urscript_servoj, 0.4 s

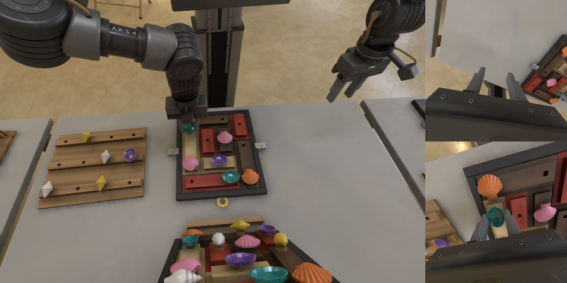R joints 86 23 -116 123 -69 -18 12, 377 -170 844, 0 0 -100, 7 100 0, 34. L joints 108 36 -114 126 -70 3 8, 430 240 980, 0 0 -100, 17 -99 0, 47. Torso joints 771. Camera 790 -165 1393, -54 9 -84, 15 99 1
servoj([1.5002, 0.3942, -2.0257, 2.1542, -1.1973, -0.3131, 0.2171]) # right
rq_move(177) # right
servoj([1.8782, 0.6225, -1.9971, 2.2059, -1.2283, 0.0589, 0.1426]) # left
rq_move(145) # left
set_torso([0.771])

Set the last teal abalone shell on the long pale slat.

servoj([1.4817, 0.3950, -2.0316, 2.1382, -1.1896, -0.3285, 0.2003]) # right
rq_move(184) # right
